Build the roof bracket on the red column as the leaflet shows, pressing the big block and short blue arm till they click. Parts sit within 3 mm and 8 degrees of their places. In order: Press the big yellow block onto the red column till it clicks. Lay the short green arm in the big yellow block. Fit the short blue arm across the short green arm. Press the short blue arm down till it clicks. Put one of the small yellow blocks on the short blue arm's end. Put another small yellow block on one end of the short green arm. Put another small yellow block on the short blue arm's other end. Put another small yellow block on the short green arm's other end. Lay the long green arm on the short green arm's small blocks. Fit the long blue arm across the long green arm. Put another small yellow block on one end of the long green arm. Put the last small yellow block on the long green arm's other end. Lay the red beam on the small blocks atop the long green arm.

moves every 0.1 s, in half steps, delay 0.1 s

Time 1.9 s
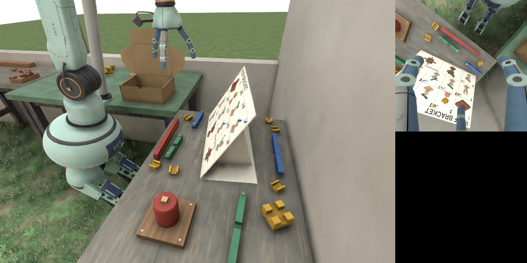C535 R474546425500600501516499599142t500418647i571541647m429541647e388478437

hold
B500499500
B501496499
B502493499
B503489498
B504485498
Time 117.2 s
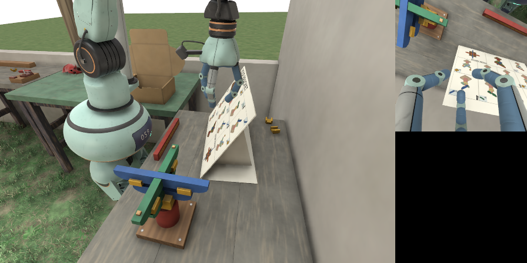C535 R514558374495600500542502591047t500469647i527516647m473516647e449456407

R583502596500528497500
R583502596500528497500
R583502593500526497500
R583502593502526499500
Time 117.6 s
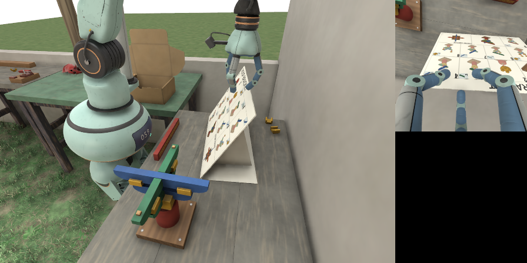C535 R532558395496600500560502580047t500469647i528516647m473516647e459460411

R582502594502528499500
R583504596500528497500
R582504594500526497500
R582502594500526497500
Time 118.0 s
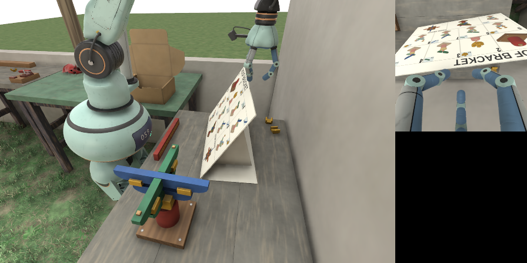C535 R549559416496600500575502567047t500469647i528516647m473516647e472467418

R582502594500526497500
R581502592500526497500
R582508594500528497500
R579524591499528498500
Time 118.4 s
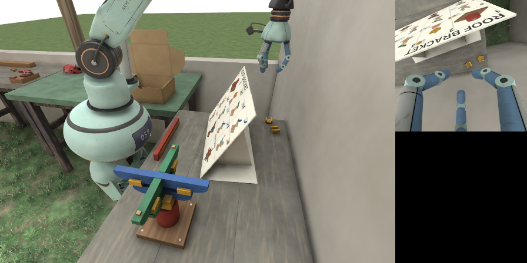C535 R567559436497600501586502550047t500469647i528516647m473516647e486481427

R574548583499528498500
R558578564499526496500
R537602542499526496500
R519618523500526497500
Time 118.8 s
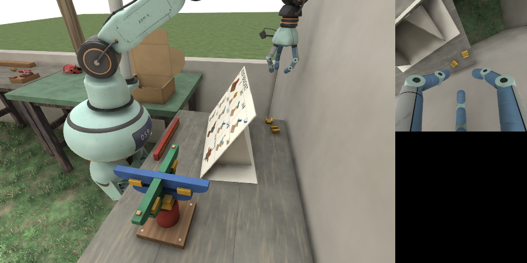C535 R581571452498600500595502532047t500469647i528516647m473516647e498500435

R507622507500524497500
R502620499500522497500
R500610497500518497500
R499594498500512497500
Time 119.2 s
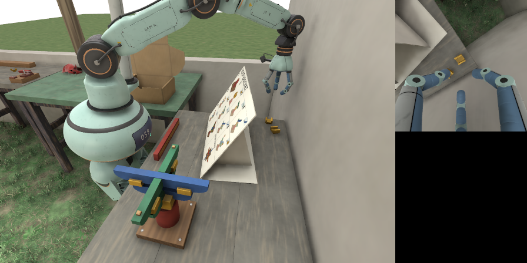C535 R582597454499600500599501515047t500469647i528516647m473516647e503509436

R499574498500506497500
R499554498
R500538500500502500500
R500518500
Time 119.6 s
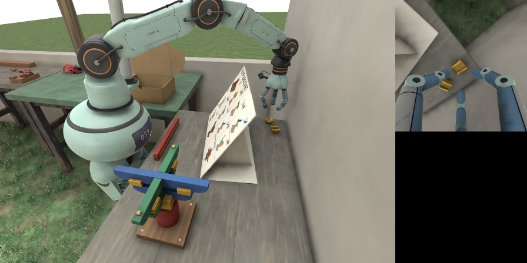C535 R582612454500600500599500510047t500469647i528516647m473516647e505515436

R500506500
hold
hold
R499510498500486500500
R497520495500474500500
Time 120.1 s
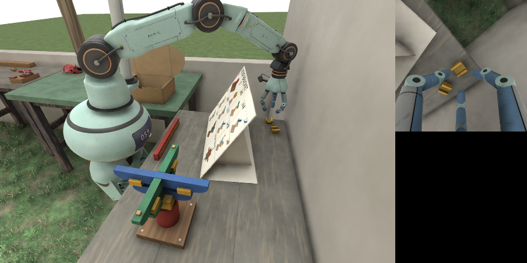C535 R582613454500600500599500511047t500469647i528516647m473516647e505516436

R495526493500468500500
R497524495500466500500
R497524495500466500500
R497526495500468500500
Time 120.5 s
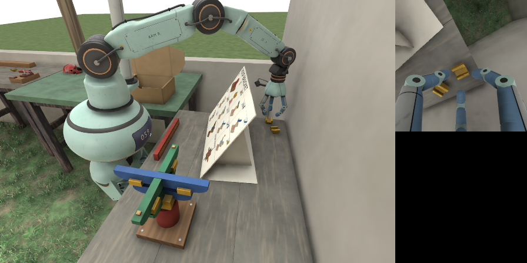C535 R581619453500600500594500534047t500469647i528516647m473516647e506518436

R498534497500478500500
R499540498500490500500
R500536500500496500500
R500526500
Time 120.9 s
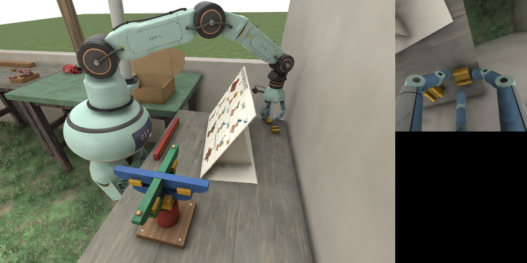C535 R581626452500600500588500547047t500469647i528516647m473516647e507523436

R500514500
hold
hold
Rt500506500i495497500m505497500
